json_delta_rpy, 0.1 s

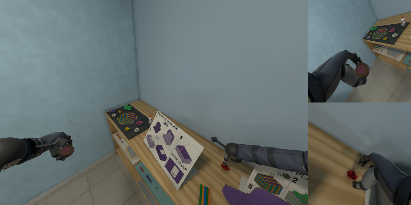R 382 -595 79, 0 0 -100, 28 -96 0, 58, tips 15 10 124, 24 83 126, 6 83 126, -10 40 66, -21 39 60. L 531 258 327, 18 0 -98, -98 0 -18, 47, tips 15 -15 124, 23 -77 126, 6 -76 125, -10 -41 60, -22 -41 55. Base. Camera 137 -27 726, 84 -26 -48, -29 -96 0

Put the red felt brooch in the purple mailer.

{"right": {"position": {"x": 0.4, "y": -0.7, "z": -8.7}, "rotation": {"roll": 0.0, "pitch": 0.0, "yaw": -0.4}}, "left": {"grip": 0.34}}
